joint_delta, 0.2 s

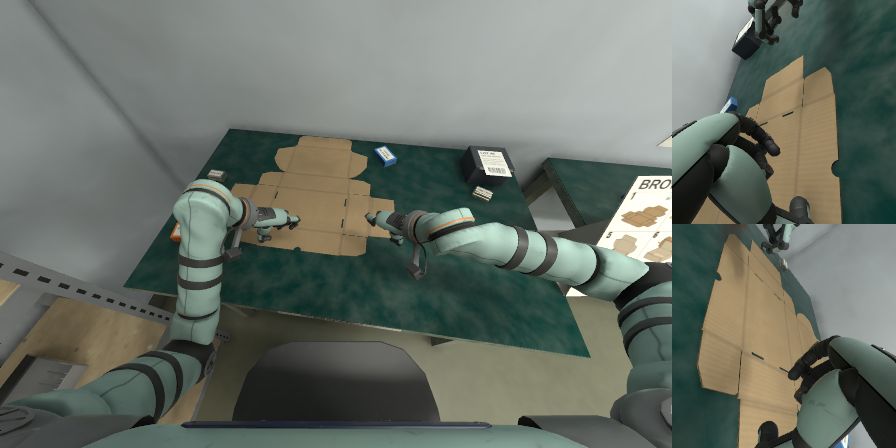R joints 44 58 -54 132 49 -70 50, 428 -112 871, 24 -4 -97, 65 75 14, 30, tips 13 10 91, 13 69 91, 5 37 62. L joints 21 9 -3 124 81 -129 13, 423 139 871, 8 4 -100, -51 86 -1, 30, tips 13 -10 91, 13 -69 92, 5 -37 62. Torso joints 234. Base. Head 0 49. Camera 140 4 1345, 55 0 -83, 0 -100 0

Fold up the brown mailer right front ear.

R497504502503498503500499t500500500i500500500m500500500 L500499497504499498504500t500500500m500499500 B512538481
